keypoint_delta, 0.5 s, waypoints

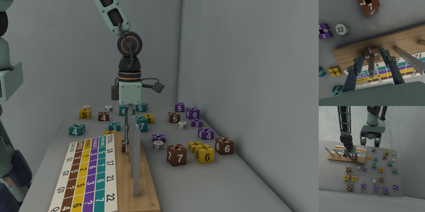R -76 335 793, 0 100 0, 16 0 -99, 58. Base. Camera 1197, 1 27 96, 100 -4 0

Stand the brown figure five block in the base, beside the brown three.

R505374514 B500500500
